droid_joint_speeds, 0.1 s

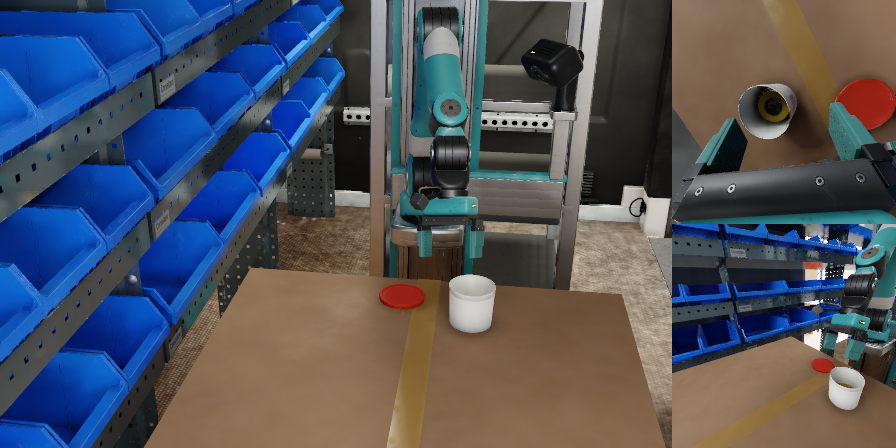R joints -11 3 131 1 23 -148, 604 -34 761, 40 6 -91, -33 -92 -21, 94. Torso joints 372. Camera 2025 9 1454, -90 -17 -41, -18 98 -1

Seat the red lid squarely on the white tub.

[0.36, -0.04, 0.24, 0.21, 0.16, -0.62, 0.00, 0.000]
